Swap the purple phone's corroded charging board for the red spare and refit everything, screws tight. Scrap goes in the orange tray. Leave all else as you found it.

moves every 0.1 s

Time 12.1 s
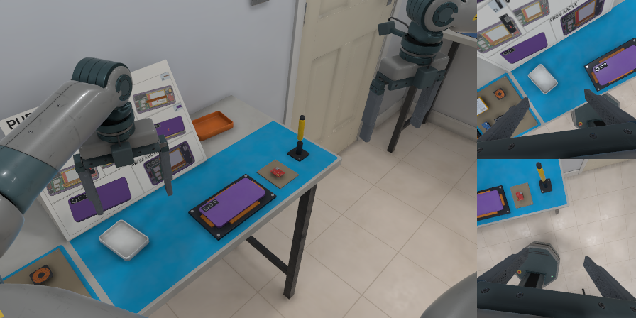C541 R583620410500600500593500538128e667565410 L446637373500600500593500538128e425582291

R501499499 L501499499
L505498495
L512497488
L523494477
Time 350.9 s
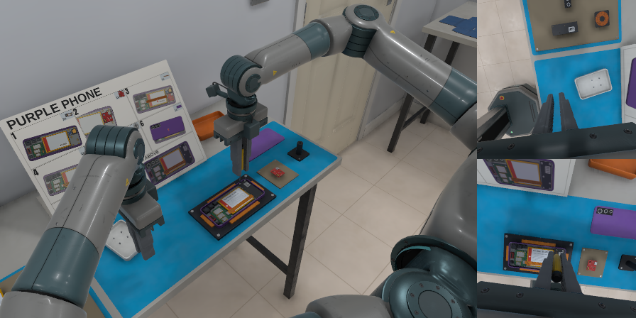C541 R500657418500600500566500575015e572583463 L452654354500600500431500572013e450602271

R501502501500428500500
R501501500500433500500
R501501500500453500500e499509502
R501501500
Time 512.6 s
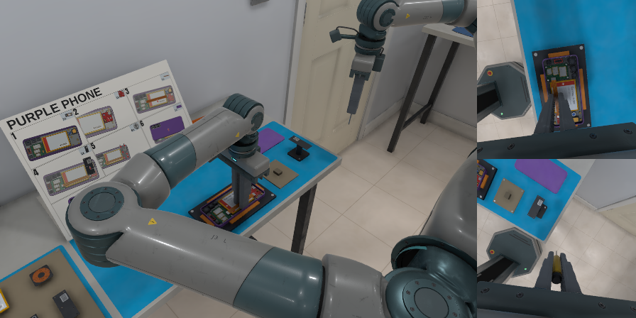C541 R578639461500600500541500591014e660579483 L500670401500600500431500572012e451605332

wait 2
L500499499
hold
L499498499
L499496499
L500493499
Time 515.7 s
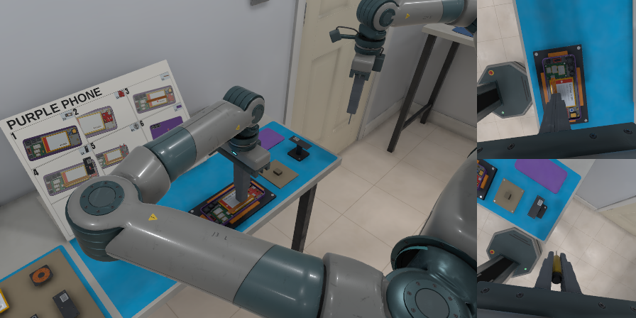C541 R578639461500600500541500591014e660579483 L501665402500600500431500572013e452601333

L521468525500494500500
L528474534500478500500
L533485539500461500500
L538495544501450500500
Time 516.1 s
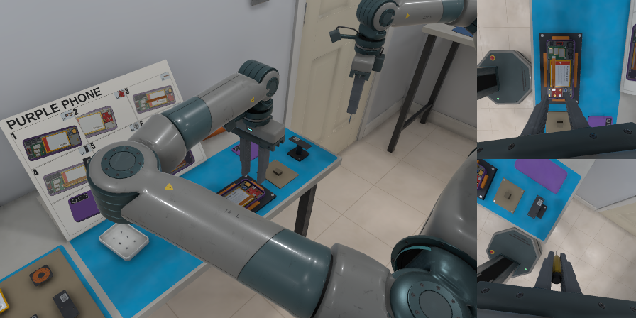C541 R578639461500600500541500591014e659579483 L509656413500600499417500555036e458594346

L541498548501446500500
L543499551501444500500
L543499552501444500500e542487553
L544499552501444501500
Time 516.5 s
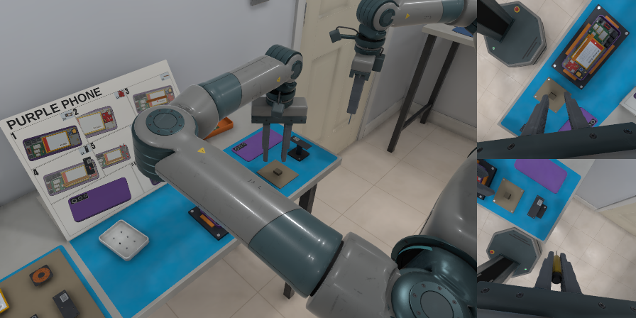C541 R578639461500600500541500591014e659579483 L524656431500600499400500492036e471590365

L543499551501446501500
L539502546501453500500
L534506541501463500500
L526510532502477500500
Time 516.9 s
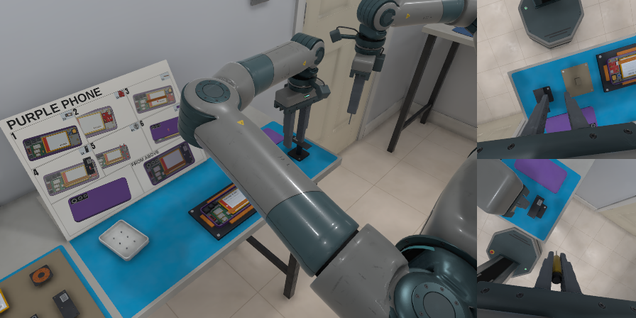C541 R578639461500600500541500591014e659579483 L538657448500600499421499438036e487588380

L519511523
L511508512
L505504505501500500500
hold
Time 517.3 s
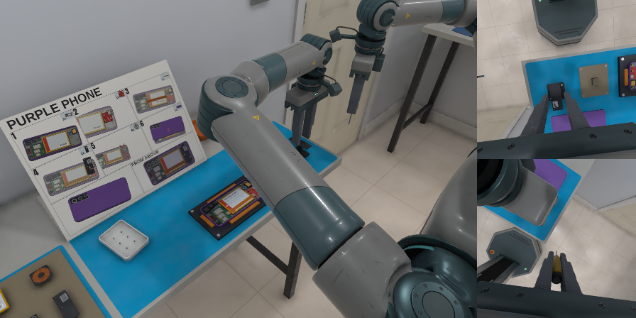C541 R578639461500600500541500591014e659579483 L544660454500600500428500431036e493589385

hold
hold
L499502499500500500497
L499505499500500500497
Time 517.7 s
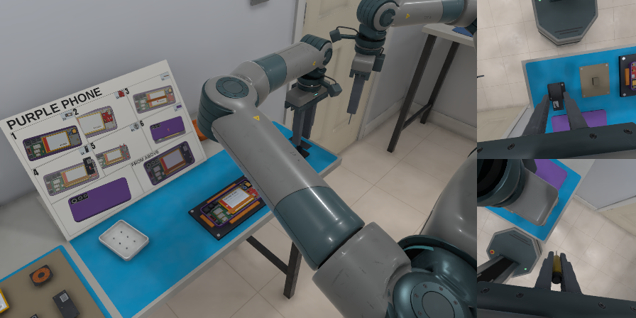C541 R578639461500600500541500591014e659579483 L544661454500600500428500431033e493590385

L499507499
L500506498
L500503498
hold
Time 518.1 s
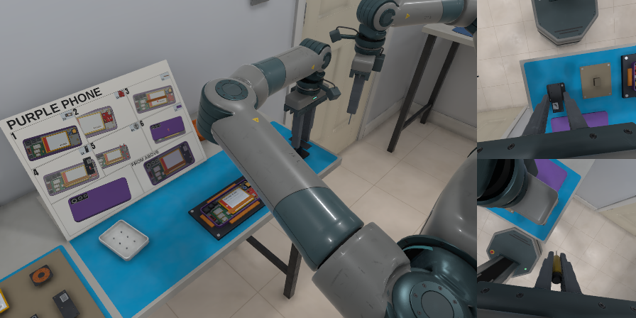C541 R578639461500600500541500591014e659579483 L543663454500600500427500431033e493591385

hold
L500499499500499500490
hold
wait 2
L500499498501500500497
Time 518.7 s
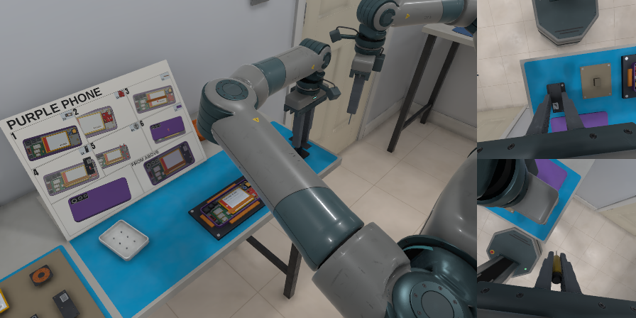C541 R578639461500600500541500591014e659579483 L543663454500600500428500431025e493591386

hold
L500499498500500500497
hold
hold
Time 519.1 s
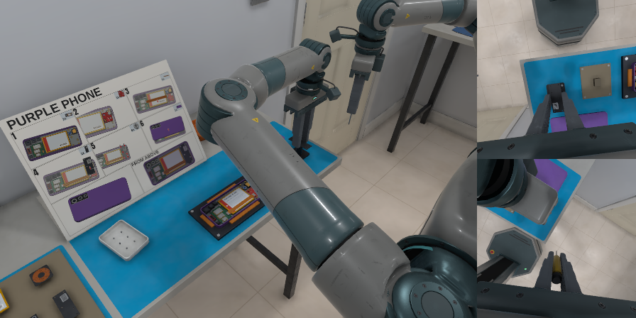C541 R578639461500600500541500591014e659579483 L543663454500600500428500431025e493591385

hold
L495492493
L489486486
L478482474
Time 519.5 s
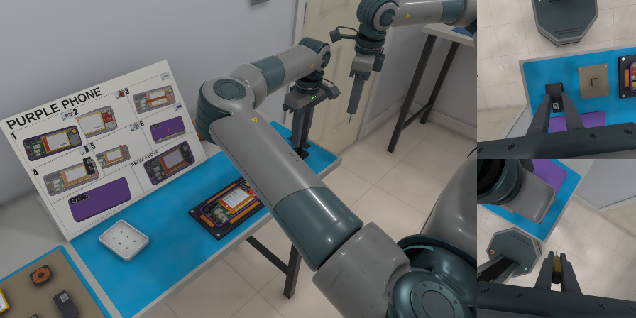C541 R578639461500600500541500591014e659579483 L542661452500600500428500431025e491590384

L468484463
L461489456
L459494453500501500500
L459498452
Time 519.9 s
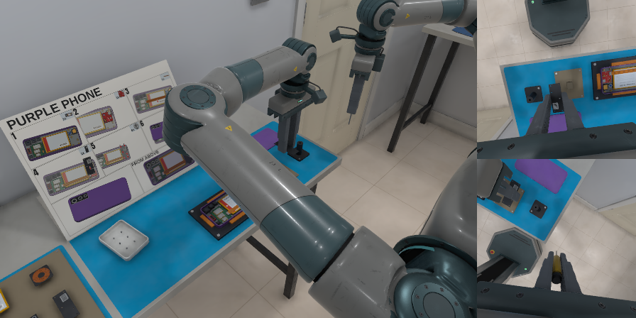C541 R578639461500600500541500591014e659579483 L530657439500600500428500431025e478587371

L458499452
L458499452
L459501453
L463511457
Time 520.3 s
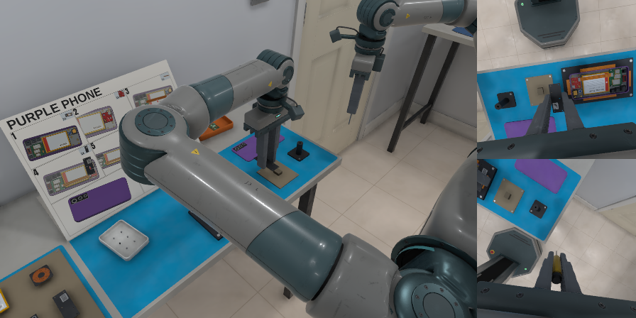C541 R578639461500600500541500591014e660579483 L515657423500600501427500431025e465587354

L470523464
L481530477
L491529488
L498519496
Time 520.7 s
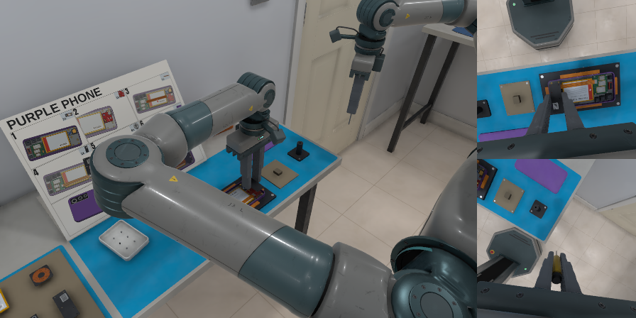C541 R578639461500600500541500591014e660579483 L507666414500600500427500431025e458593345

hold
L501502499
hold
hold
L500500499
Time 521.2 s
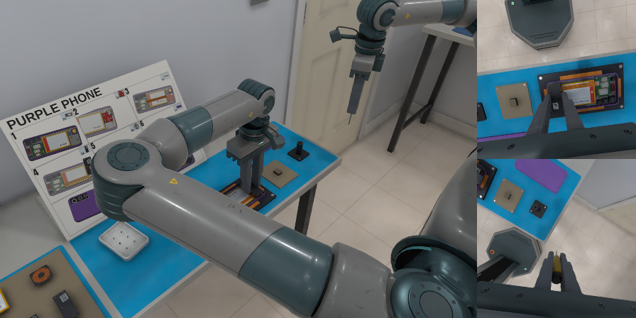C541 R578639461500600500541500591014e660579483 L507669414500600500427500431025e458595345

L500501499
L500501499
hold
L500500499
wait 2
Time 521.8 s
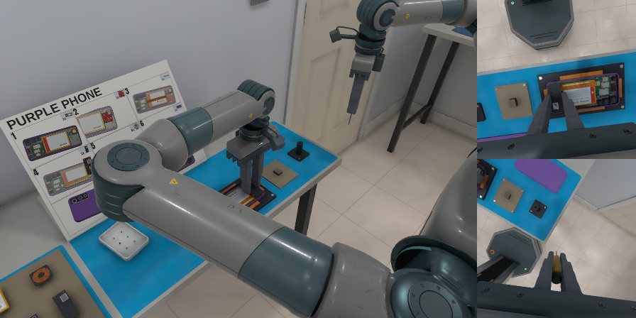C541 R578639461500600500541500591014e660579483 L507669414500600500427500431025e458595345

L500499499500500500505
hold
hold
hold
L500497498
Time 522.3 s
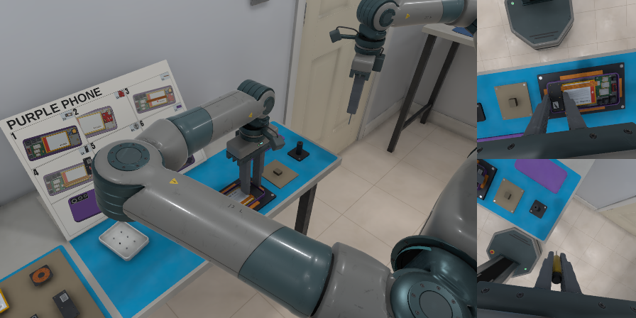C541 R578639461500600500541500591014e660579483 L507669414500600500427500431030e458595345

L500495498
L497492496
L490490492
L480490486500504500483e492494479
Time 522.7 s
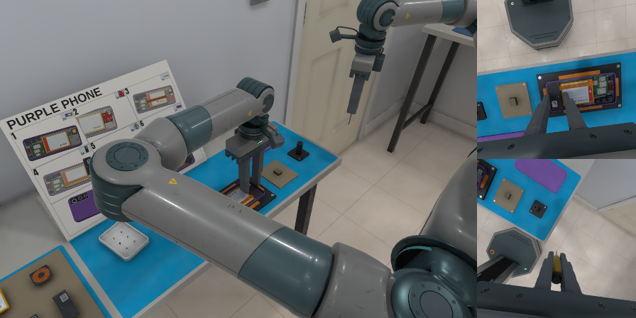C541 R578639461500600500541500591014e660579483 L506667413500600500427500431030e457594344

L468491478500511500500
L458493472500520500500
L451496467500528500500
L447498464500533500500
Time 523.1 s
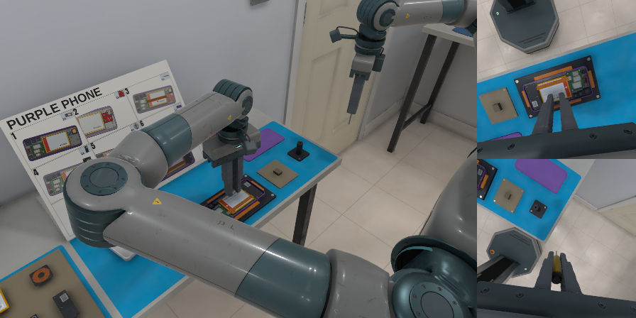C541 R578639461500600500541500591014e660579483 L492665405500600500415500447013e452594330

L446499463500536500500
L445499463500536500500
L445499463500536500500e492509450
L445500464500536500500e495506454
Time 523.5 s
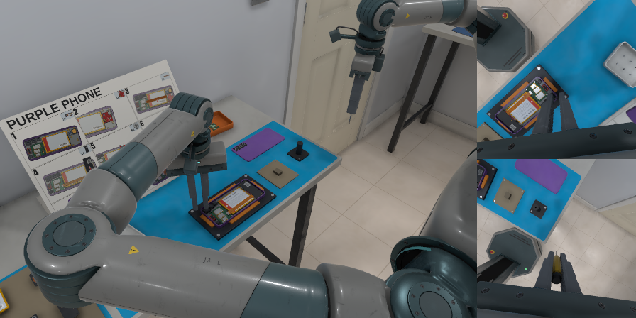C541 R578639461500600500541500591014e660579483 L473665393500600500401501488013e448598311

L445500463500537501500
L445499463500537501500
L445499463500536501500
L447500465500534500500
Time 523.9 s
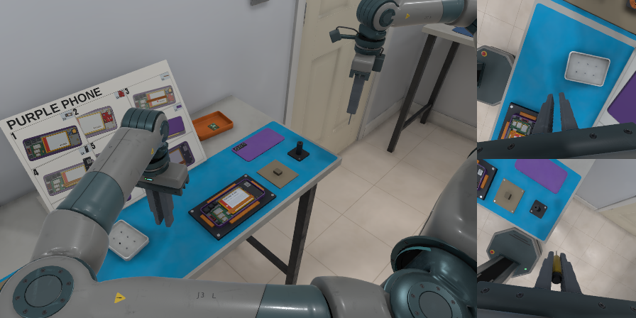C541 R578639461500600500541500591014e660579483 L453665380500600501405500531013e447600295

L450503467499530500500
L458507472499522501500
L468510479
L480509486
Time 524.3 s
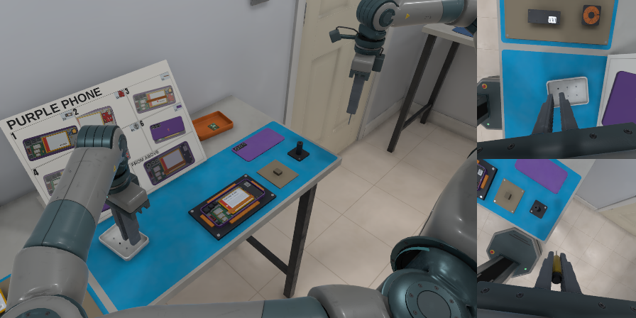C541 R578639461500600500541500591014e660579483 L437667370501600500418500557013e447604286

hold
hold
hold
L501499499500500500500
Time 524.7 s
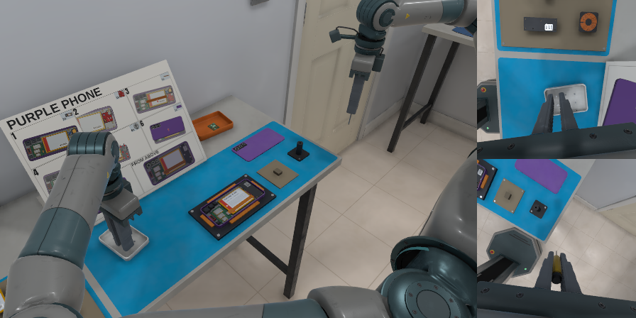C541 R578639461500600500541500591014e660579483 L435668369500600500418500558013e447604285

hold
hold
L501504500
L502508500
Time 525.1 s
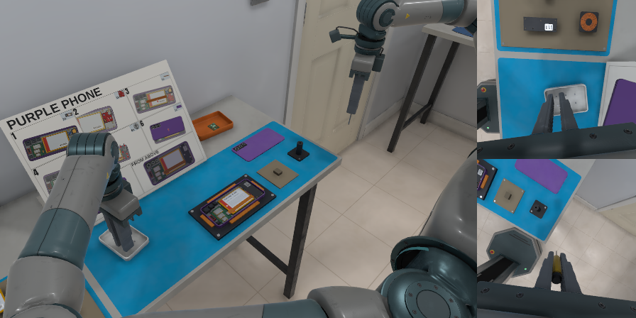C541 R578639461500600500541500591014e659579483 L435669369500600500418500558013e447605284

L502510500
L501508499
L501504499
hold
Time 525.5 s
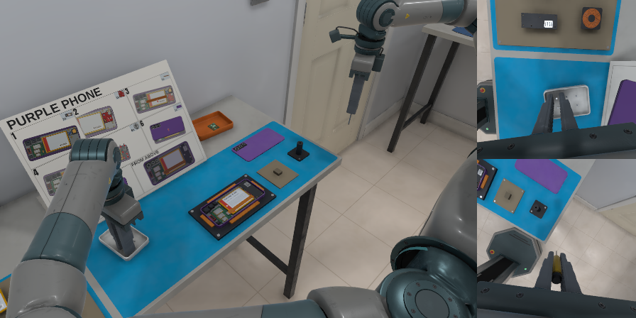C541 R578639461500600500541500591014e660579483 L435672369500600500418500558013e447606284

L501500500
L501499500500500500497
hold
L501499500500500500497
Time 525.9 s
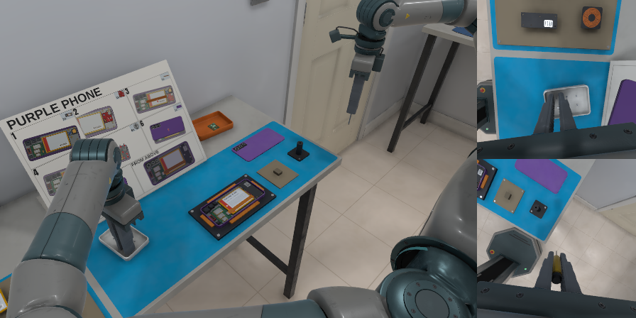C541 R578639461500600500541500591014e660579483 L435672369500600500418500558005e447606285

hold
L500499499500500500497
hold
L501499499
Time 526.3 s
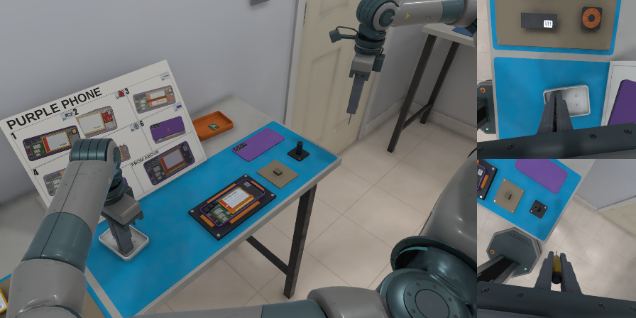C541 R578639461500600500541500591014e660579483 L435672369500600500418500558003e447606285

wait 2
L501499500500500500508
Le500496502
hold
L501499500
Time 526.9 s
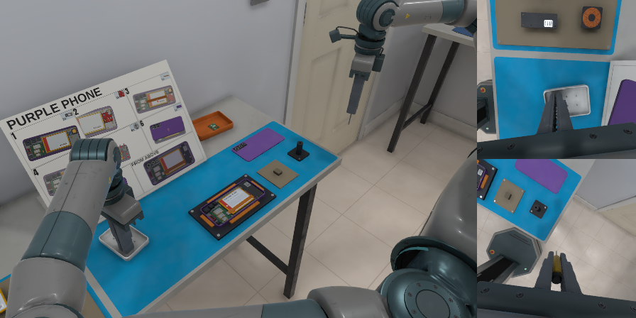C541 R578639461500600500541500591014e660579483 L435672369500600500418501558003e447605285

hold
L501499500
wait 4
L502490500
L504481502
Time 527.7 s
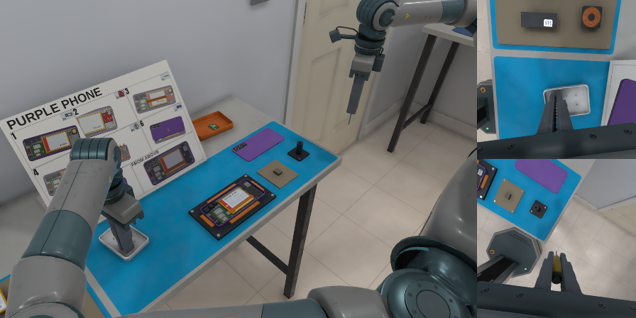C541 R578639461500600500541500591014e660579483 L435672369500600500418501558003e447605285

L517478513501502501500
L532481524500503501500
L546488535500504500500
L552494540500505500500
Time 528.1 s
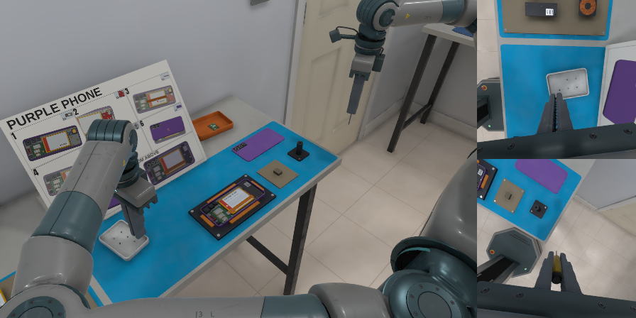C541 R578639461500600500541500591014e659579483 L444665376499600500420500560003e447602291

L555499541500505499500e499494545
L555500541500505499500
L555499541500505499500
L554499541500505500500
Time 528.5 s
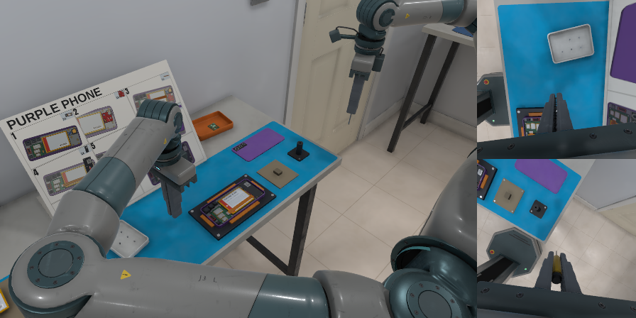C541 R578639461500600500541500591014e659579483 L463665390500600499424500565003e447600307

L554499541501505500500
L554499541501505500500e510496554
L554499541501504499500e513496555
L554499541500504499500e516495556
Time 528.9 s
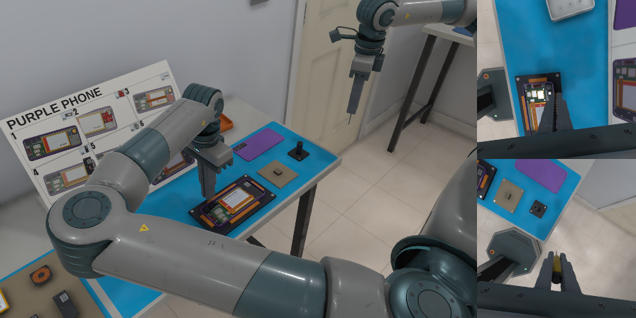C541 R578639461500600500541500591014e659579483 L482665405500600500428500569003e450598326

L553501540500504499500
L550503538501504500500
L540507530501503500500
L529509521
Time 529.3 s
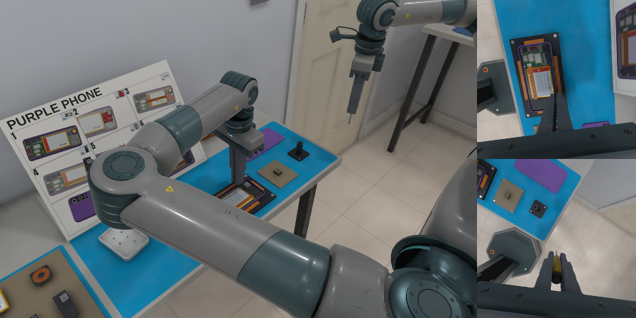C541 R578639461500600500541500591014e659579483 L500666418500600499431500572003e457598345

L515507511
hold
L502500500
hold
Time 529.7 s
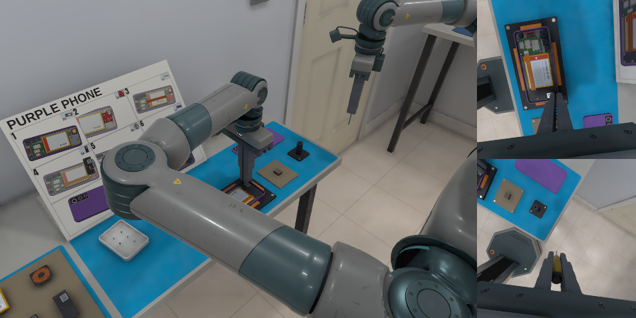C541 R578639461500600500541500591014e659579483 L503668421500600500431500573003e459599349

hold
hold
hold
L499499498
L498499497
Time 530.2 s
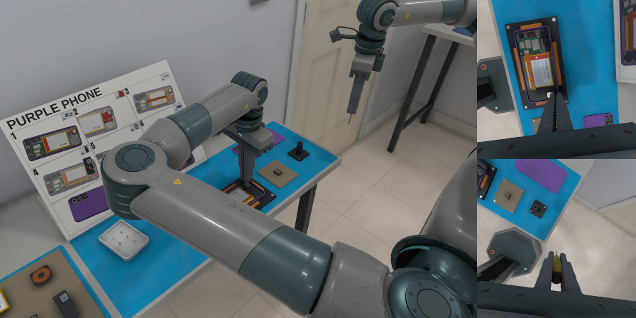C541 R578639461500600500541500591014e660579483 L504668421500600500431500573003e459599349

hold
hold
hold
hold
L501500499500500500490
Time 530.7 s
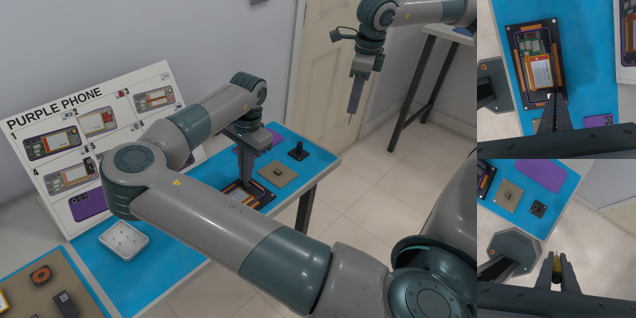C541 R578639461500600500541500591014e660579483 L503668421500600500431500573003e459599349

L500501499
L500502499
L500502499
hold
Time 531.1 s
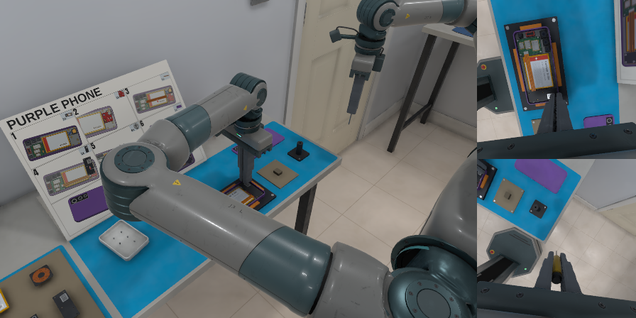C541 R578639461500600500541500591014e660579483 L503669421500600499431500573003e459599349

L500500499501500500510
hold
hold
L500496498500500500500
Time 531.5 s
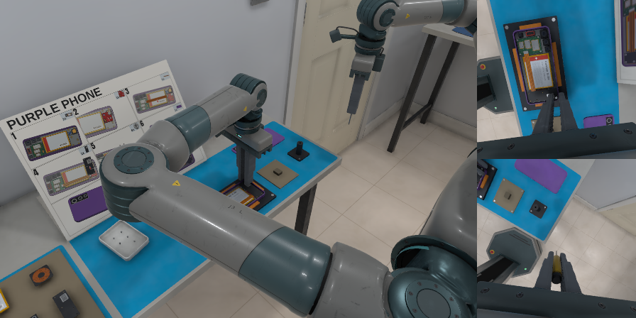C541 R578639461500600500541500591014e660579483 L503669421500600500431500573013e459600349

L500494498
hold
hold
hold
hold
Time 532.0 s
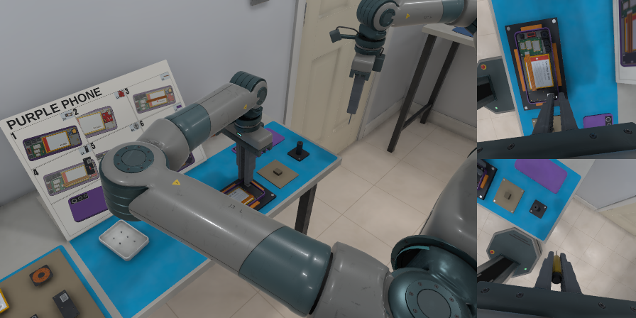C541 R578639461500600500541500591014e660579483 L503668421500600500431500573013e459599348

L493495494
L484491487
L470489476500498500500
L458491467500497500500
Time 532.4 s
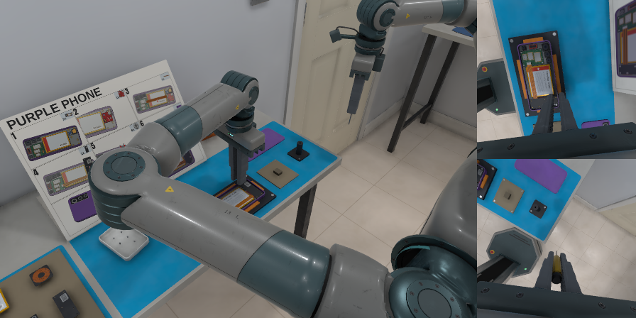C541 R578639461500600500541500591014e660579483 L497665416500600500431500572013e457598343

L450495461500495500500e481498448
L446498458500495500500e483501447
L445499457500494500500
L445499457500495500500
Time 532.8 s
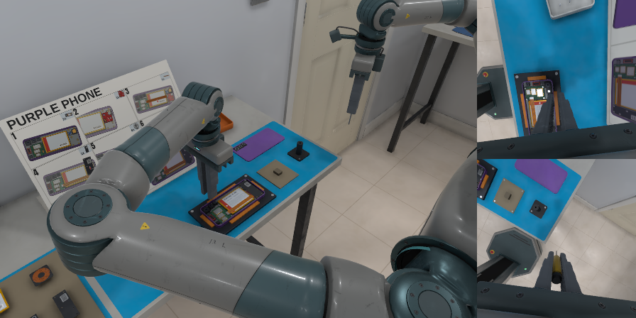C541 R578639461500600500541500591014e660579483 L478665403500600501426500567013e450598324

L444499457500494500500
L444499457499494501500
L445499458499494501500
L445500458499495501500e498503456
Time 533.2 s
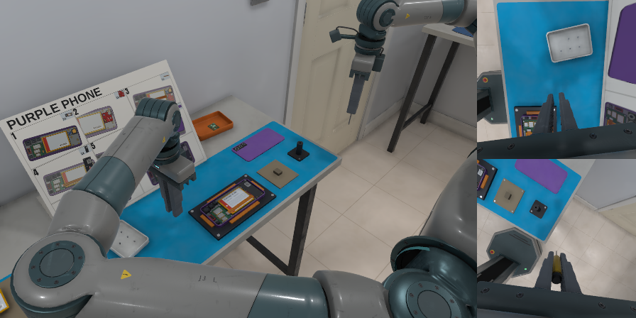C541 R578639461500600500541500591014e660579483 L458665388500600500422500562013e447601306

L446502459500495500500e500502458
L449504461500495500500e501503462
L460508468e501506471
L471509477e500509483
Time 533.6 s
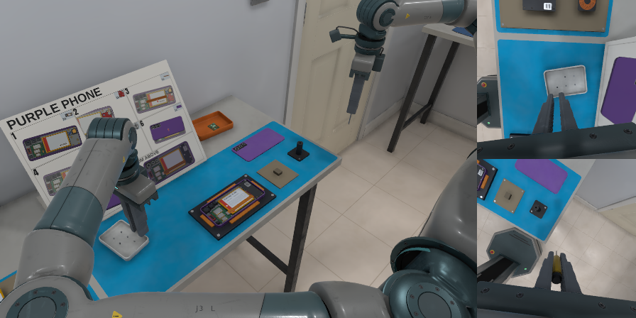C541 R578639461500600500541500591014e660579483 L441667376501600500419501558013e447602291

L485508487e500506492
Le500503498
hold
L501498500
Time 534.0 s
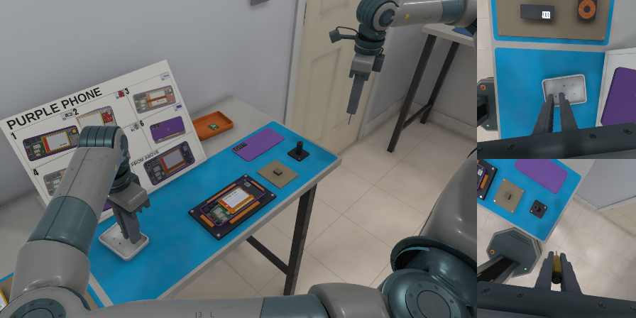C541 R578639461500600500541500591014e660579483 L438668374500600500419500558013e447603289

hold
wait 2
L501499500
L501499501
hold
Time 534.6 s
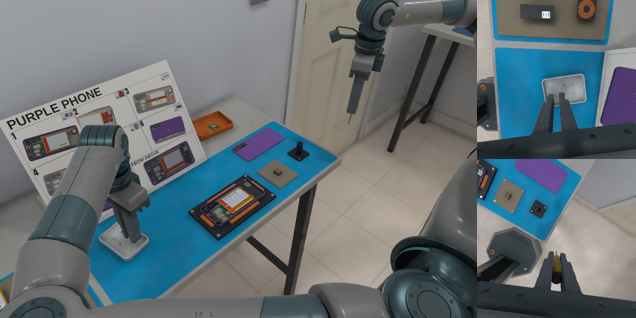C541 R578639461500600500541500591014e659579483 L438668374500600500419500558013e447603289

L501499500
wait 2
L501504498
L502508498
L502510498
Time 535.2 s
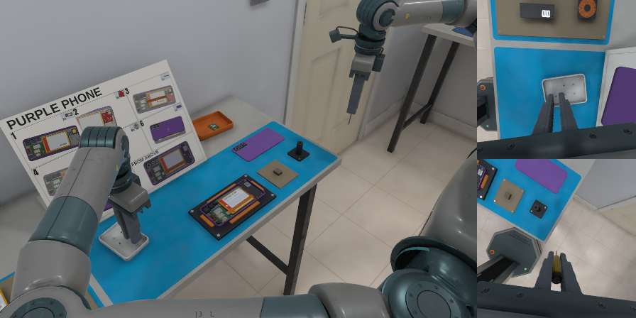C541 R578639461500600500541500591014e660579483 L438670374500600500419500558013e447604289

L501508499
L500505499
hold
L501500499
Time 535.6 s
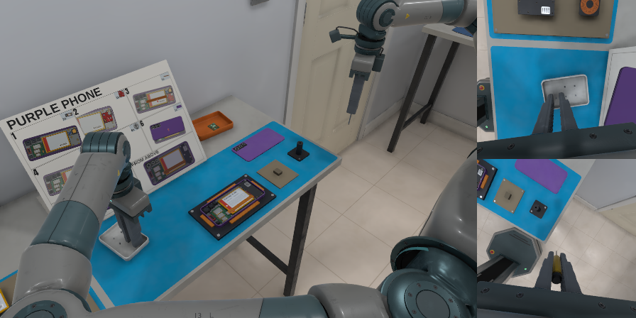C541 R578639461500600500541500591014e660579483 L438672374500600500419500558013e447605289

L501499499500500501497
hold
L501499499500500500497
hold
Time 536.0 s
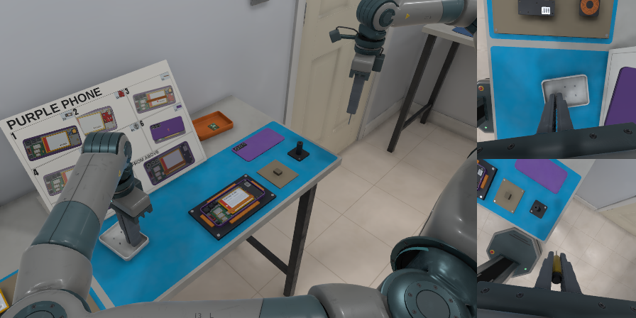C541 R578639461500600500541500591014e660579483 L438672374500600500419500558004e447605289

L501499500500500500497
hold
hold
hold
